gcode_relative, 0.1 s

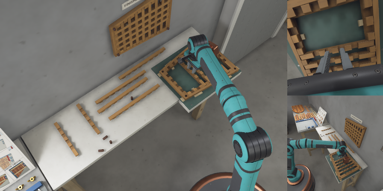R 709 -355 59, 0 0 -100, 99 -12 0, 28. Camera 268 433 1419, 33 -32 -89, -70 -71 -1

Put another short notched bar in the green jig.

G91 G1 X5.3 Y20.9 Z5.7 A0.0 B0.0 C0.0 S30.9
